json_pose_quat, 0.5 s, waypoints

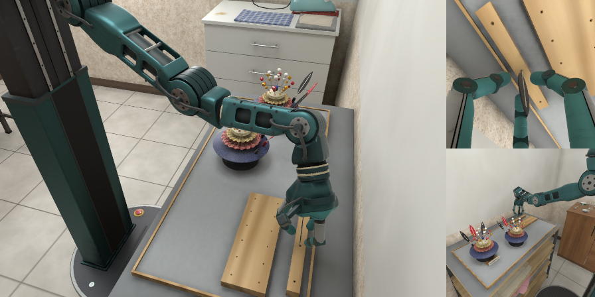R 668 -206 86, 0 1 -100, -52 85 1, 32, tips 0 -24 152, 21 12 152, -21 12 153. Base. Camera 638 -674 675, -24 74 -63, 95 30 -1
{"arm": {"position": [0.668, -0.206, 0.086], "rotation": [0.003, -0.269, 0.963, 0.005], "gripper": 0.032, "thumb": [0.000, -0.024, 0.152], "index": [0.021, 0.012, 0.152], "middle": [-0.021, 0.012, 0.153]}, "base": [0.000, 0.000, 0.000]}

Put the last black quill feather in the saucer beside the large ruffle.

{"arm": {"position": [0.668, -0.207, 0.086], "rotation": [0.002, -0.269, 0.963, 0.004], "gripper": 0.019, "thumb": [0.000, -0.017, 0.152], "index": [0.016, 0.009, 0.152], "middle": [-0.014, 0.008, 0.153]}}
